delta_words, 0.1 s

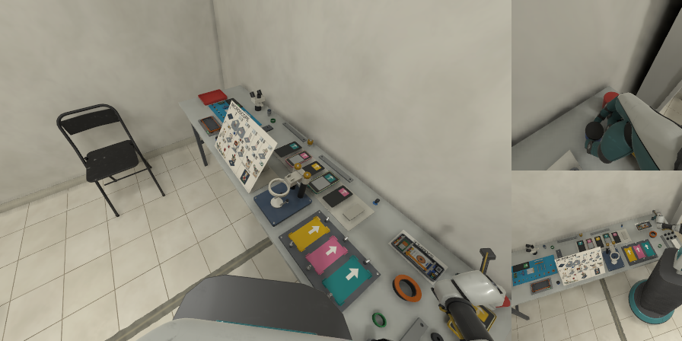R 743 752 136, 24 86 44, 88 0 -48, 15, tips 15 26 125, 15 70 125, 6 44 66, -10 41 60, -22 40 54. Base. Camera 783, 0 76 65, 100 0 0

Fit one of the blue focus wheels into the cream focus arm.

R left 4 up 32 away 3 tipnear 1 ccw 2 tipright 1 close 15t501506498i501494499m500500500r500500500l500500500 B500500500
